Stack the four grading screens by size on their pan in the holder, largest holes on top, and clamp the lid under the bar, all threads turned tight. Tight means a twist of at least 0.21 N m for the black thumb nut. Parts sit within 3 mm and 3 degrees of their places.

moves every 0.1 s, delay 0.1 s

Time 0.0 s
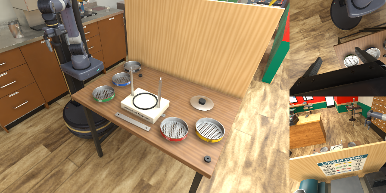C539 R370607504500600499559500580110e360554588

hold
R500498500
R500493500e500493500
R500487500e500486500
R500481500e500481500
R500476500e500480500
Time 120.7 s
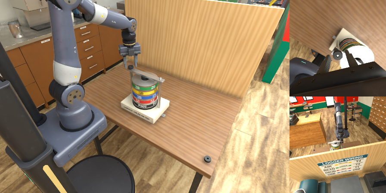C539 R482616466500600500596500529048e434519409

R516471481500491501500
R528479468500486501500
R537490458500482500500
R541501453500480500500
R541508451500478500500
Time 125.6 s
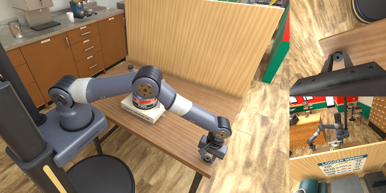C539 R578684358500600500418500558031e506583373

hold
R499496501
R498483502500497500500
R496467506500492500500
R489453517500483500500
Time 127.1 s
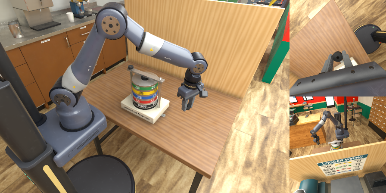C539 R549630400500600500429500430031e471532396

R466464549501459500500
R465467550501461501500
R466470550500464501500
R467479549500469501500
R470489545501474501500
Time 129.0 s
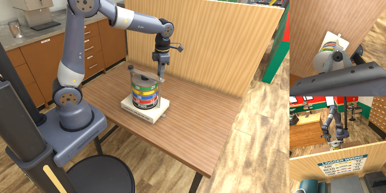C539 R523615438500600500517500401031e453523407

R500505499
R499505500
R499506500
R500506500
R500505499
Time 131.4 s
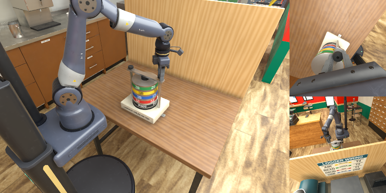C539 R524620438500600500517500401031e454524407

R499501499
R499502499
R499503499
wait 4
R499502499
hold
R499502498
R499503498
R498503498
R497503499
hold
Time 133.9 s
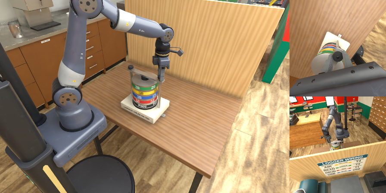C539 R524620438500600500517500401031e455524407

R500503497
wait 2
R499502496
R498502496
R497503497
hold
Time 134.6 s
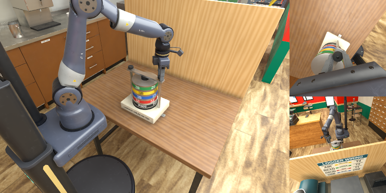C539 R524620438500600500517500401031e454524407

R496503496
R496503497
R495503498
R496503500
R498503501
R499503501
R500503501
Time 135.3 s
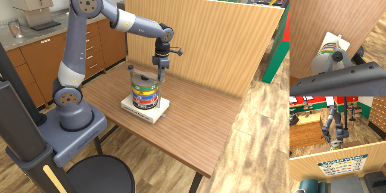C539 R524620438501600500517500401031e454524407

R501503501
hold
R501503500
hold
R501502501
R502502502
R502503502
R503503502
R504503503
R505503503
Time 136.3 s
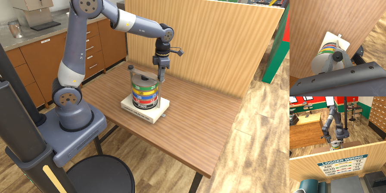C539 R524620438500600500517500401031e455525408

R501500500500500500500
hold
hold
hold
hold
R501500501500524499500
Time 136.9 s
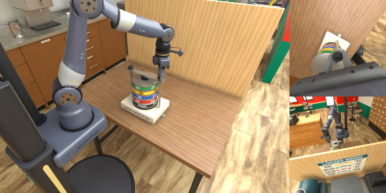C539 R524620438499600500517500401031e455525408

R501500501500548499500
R501500501500558500500
R501500501499558500500
R501500501499559499500
R501500501499558500500
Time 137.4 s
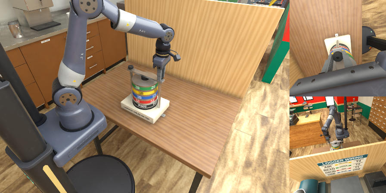C539 R524620438499600501435500424031e455524407

R501500501499558500500
R501500501499559500500
R501500501499558500500
R501500501500559500500
R502500501500558500500
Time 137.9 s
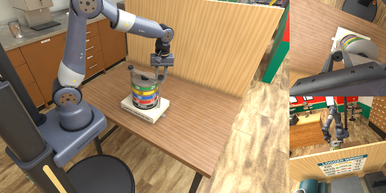C539 R524620438500600500402500521031e454524407

R502500501500559500500
R502500501500559499500
R502500501499558499500
R502500501499558500500
R502500500499558499500
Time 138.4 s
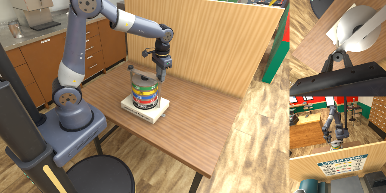C539 R523620438500600501483499599031e455524407

R502500500499558499500
R502500500499559499500
R502500500499559499500
R502500499499559499500
R502500499499559500500
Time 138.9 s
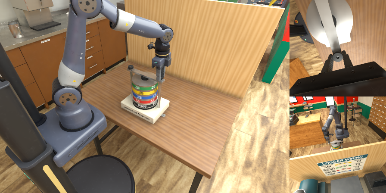C539 R523620438500600501572499570031e454524407

R502500499499558500500
R502500499498558500500
R501500499498559500500
R501500499499559500500
R501500499500556500500
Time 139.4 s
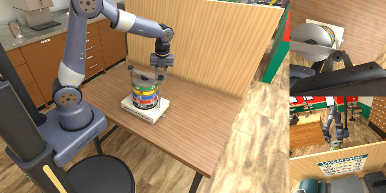C539 R524620438500600500591500460031e455524408

R501500499499546500500
R501500499499533500514
R500500499500518500508
hold
hold
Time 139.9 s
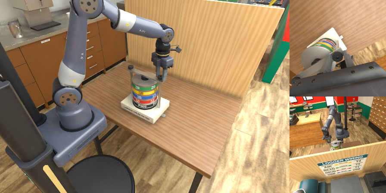C539 R524620438499600500559500420039e455525407

hold
hold
hold
R500500499500476500500
R500500499500452500500
R500500500500443500500
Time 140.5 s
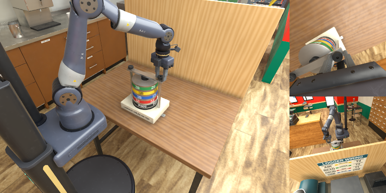C539 R524621438500600499583500444039e455525408

R500500500500442500500
R500499499501442500500
R499499499501443500500
R499500500500442500500
R500500500500442500500
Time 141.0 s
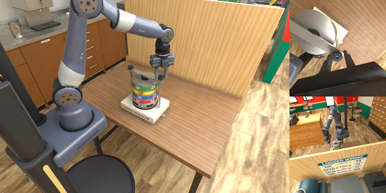C539 R524621438501600500588499547039e454524407

R500499500500442501500
R500499499500443501500
R499500500500443500500
R499500499501442500500
R499499499501442500500
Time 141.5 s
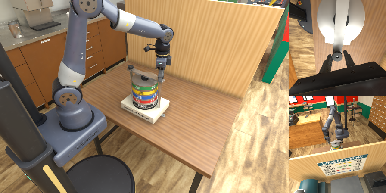C539 R524621438501600500499500600039e454524407

R500500499500443500500
R500500500500443500500
R499500500500442501500
R499499500500442501500
R500499500500442500500
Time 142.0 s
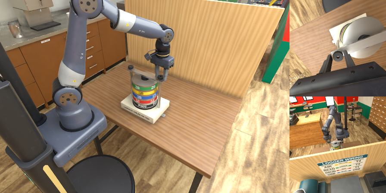C539 R524620438500600500407499538039e455524407

R500500500501441500500
R500500499501441500500
R500499499500443500500
R499499500500443500500
R499500500500442500500
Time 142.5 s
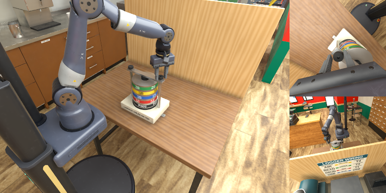C539 R524620438499600500417499445039e455525407

R500500499501442500500
R500500499501441500500
R500500500500444500500
R499499500500454500500
R499499500500467500461
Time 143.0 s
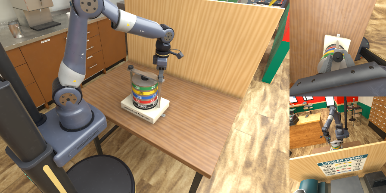C539 R524620438499600500509500400038e455525408

R499500499500483500500
R500500499
hold
hold
hold
R500500499500524500500
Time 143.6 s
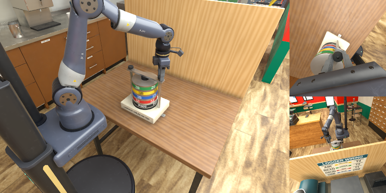C539 R524620438499600499518499402031e455525408

R500500499500548500500
R500500500500557500500
R500500500500558500500
R500500500500558499500
R500500500499558499500
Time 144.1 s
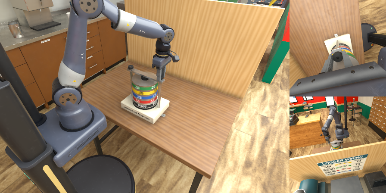C539 R524620438499600501428500431031e455524407

R500500500499558500500
R500500501500558500500
R501500501499558500500
R501500501499558500500
R501500501500558500500
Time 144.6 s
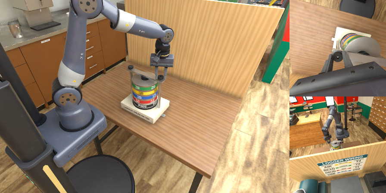C539 R523621437500600500405499532031e455524407

R501500501500558499500
R502500501499558499500
R502500500500557499500
R502500500499558499500
R502500500499558499500
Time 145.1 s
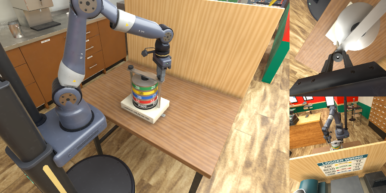C539 R523621438500600501483499599031e455524407

R502500500499558499500
R502500500499558499500
R502500499499557499500
R502500499498558499500
R502500499498558500500
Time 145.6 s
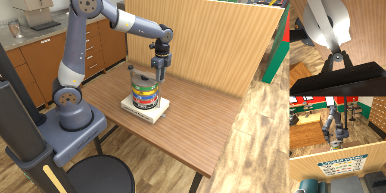C539 R523621438500600500579499561031e454524407

R502500499499558500500
R501500499499558500500
R501500498499558500500
R501500498499557500500
R501500498499555500500
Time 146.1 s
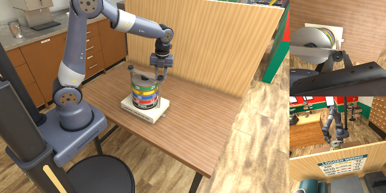C539 R524621438500600500591500460031e455524407

R501500498499546500500
R500500499499533500515
R500500499499517500508
R500500499
R500500499500501500500
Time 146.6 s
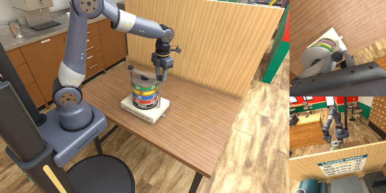C539 R524621438500600499560500420039e455525408

hold
hold
hold
R499499500500476500500
R499499500500452500500
R500499499500442500500
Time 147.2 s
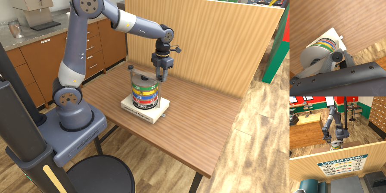C539 R524621438500600499577500436039e455524408

R500500499500442501500
R500500499500441501500
R500500500501442500500
R499499500501442500500
R499499500500442500500
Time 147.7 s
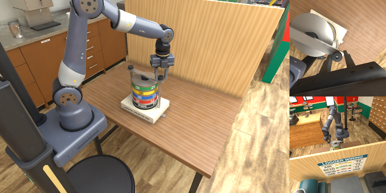C539 R524621438501600500593500538039e455524407

R499500500500443500500
R500500499500443501500
R500499499500442501500
R500499500501442500500
R499500500501443500500
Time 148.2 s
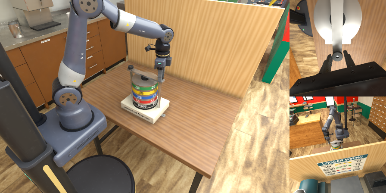C539 R524621438500600500510500599039e455524407

R499500499500442500500
R499500499500442500500
R500499500500442500500
R500499500500442500500
R499500500500442501500
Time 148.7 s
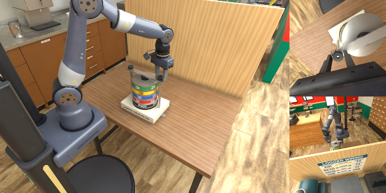C539 R524621438500600501417500556039e455524407

R499500499500443501500
R500500499501442500500
R500499500501442500500
R500499500500442500500
R500500500500443500500
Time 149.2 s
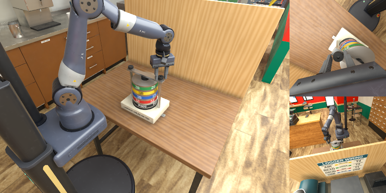C539 R524621438499600501412500453039e455525408

R499500499501442500500
R499500499501442500500
R500499499500443500500
R500499500500454500500
R500500500500467500461
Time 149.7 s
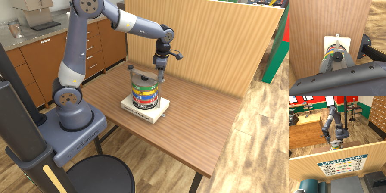C539 R524621438499600499496499400039e455525408

R499500500500483500500
R499500499500494500500
hold
hold
hold
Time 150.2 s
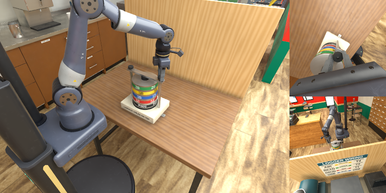C539 R524621438499600499519499402031e455525408

R499499499500524500500
R499499499500549500500
R499499500500559500500
R499499500500557499500
R500499500500557499500
